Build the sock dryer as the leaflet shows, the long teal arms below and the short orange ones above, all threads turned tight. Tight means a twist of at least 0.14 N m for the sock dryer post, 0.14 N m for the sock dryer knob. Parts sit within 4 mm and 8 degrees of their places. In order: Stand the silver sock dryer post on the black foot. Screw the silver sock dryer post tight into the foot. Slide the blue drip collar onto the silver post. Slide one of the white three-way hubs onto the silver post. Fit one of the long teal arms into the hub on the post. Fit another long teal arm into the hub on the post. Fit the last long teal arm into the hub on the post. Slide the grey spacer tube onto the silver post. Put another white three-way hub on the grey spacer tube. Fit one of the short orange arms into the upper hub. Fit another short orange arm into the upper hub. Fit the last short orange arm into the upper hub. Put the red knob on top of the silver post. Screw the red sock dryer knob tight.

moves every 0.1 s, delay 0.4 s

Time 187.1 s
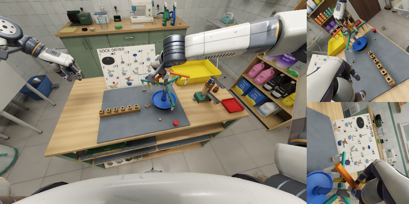C551 R511582360532589532432498573000t515537624i516557625m506545563r490542556l478542551e591518307 L405579350500600500402500480014t515474624i515433625m506457574r490459566l479461560e367553272

Rt500497500i500503500r500499500
Rt500495500i500504500
Rt500490500i499508500m500500502r500499502l500499501
Rt500492500m500499507r500499506l501498505
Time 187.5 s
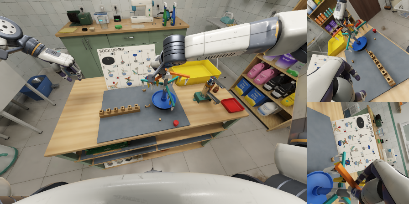C551 R511582360532589532432498573001t515536624i516559625m506545563r490543556l478542551e591518307 L405579350500600500402500480014t515474624i515433625m506457574r490459566l479461560e367553272

Rt500495500m500499505r500500505l500498504
Ri500501500m500498505r500499504l501498504
Rm500499504r500500502l500499504
Rr500500502
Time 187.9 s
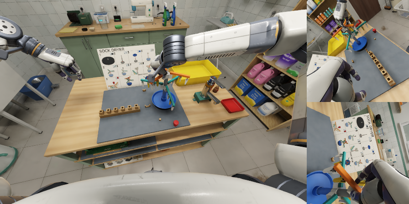C551 R512582360532589532432498573013t515527624i515566625m507544565r490541558l478541552e591518307 L405579350500600500402500480014t515474624i515433625m506457574r490459566l479461560e367553272

Rr500500502l500500503
Rm500500502r500500502
Rm500501502r500500502
R499499500r500500502
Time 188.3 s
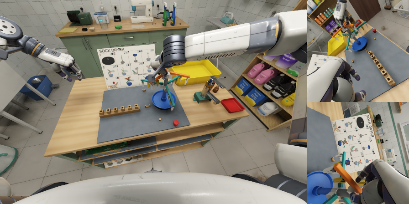C551 R512582360532589532432498573014t515526624i515568626m507542571r490541563l478539558e591518307 L405579350500600500402500480014t515474624i515433625m506457574r490459566l479461560e367553272

R497492497
R494482494m500501501
R491470487500503501500e493480493
R489463480499508502500
R498472476497518504500
R511488476495527506500
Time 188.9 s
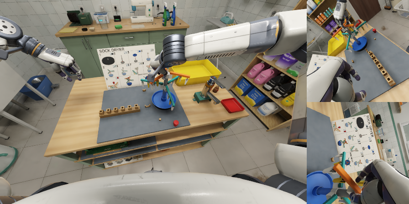C551 R511580360532589532432498573014t515526624i515568626m507543573r490541566l478539559e591516307 L405579350500600500402500480014t515474624i515433625m506457574r490459566l479461560e367553272

R519500479495531508500e498490494
R522504480495533509500e499491494
R522510478496534509500
R522518477498533509500
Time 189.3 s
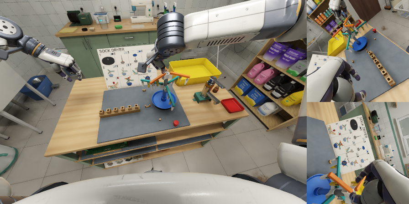C551 R509568352533591524446497584015t515526624i515568626m507544574r490541566l478539559e588509304 L405579350500600500402500480014t515474624i515433625m506457574r490459566l479461560e367553273

R522531477499533509500
R522542478500533509500e500512508
R522554478500533509500e498518512
R521560478502532509500e496525516
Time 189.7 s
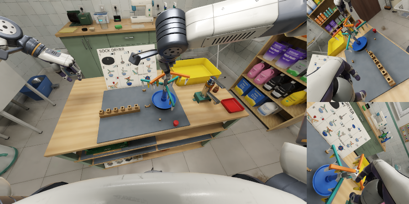C551 R517571342527596505489498599015t515526624i515568626m507544574r490541566l478539559e588507302 L405579350500600500402500480014t515474624i515433625m506457574r490459566l479461560e367553272

R520565478503531508500e495533520
R519565479504529508500e494537520
R517564481504526507500
R514561483504522505500
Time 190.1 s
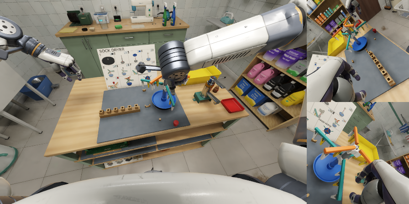C551 R526589332513599496535499594015t515526624i515568626m507544574r490541566l478539559e588514307 L405579350500600500402500480014t515474624i515433625m506457574r490459566l479461560e367553272

R509550489502514503500
R504538495501507501500e492528509
R501520500e494511505
R500508500
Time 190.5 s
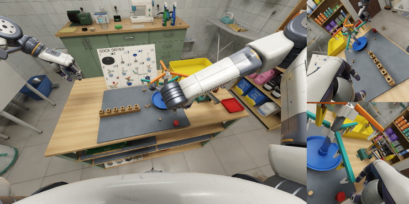C551 R533616324502600499569500573015t515526624i515568626m507544574r490541566l478539559e586531315 L405579350500600500402500480014t515474624i515433625m506457574r490459566l479461560e367553272

hold
R500500500
hold
hold
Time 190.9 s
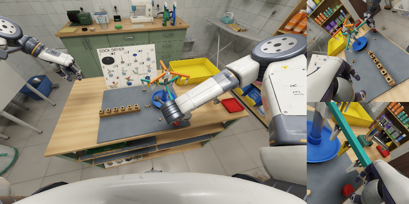C551 R535629322500600500575500566015t515526624i515568626m507544574r490541566l478539559e583538317 L405579350500600500402500480014t515474624i515433625m506457574r490459566l479461560e367553272

R499509500t500495500i500505500e503515501
R499519500t500489500i500511500e503528502
R500524500e503529502
R500521501e502525501
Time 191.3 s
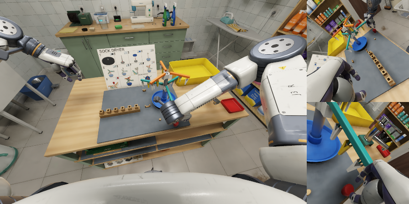C551 R534629322500600500575500566015t515526624i515568626m507544574r490541566l478539559e583538317 L405579350500600500402500480014t515474624i515433625m506457574r490459566l479461560e367553272

R500514500
hold
hold
hold
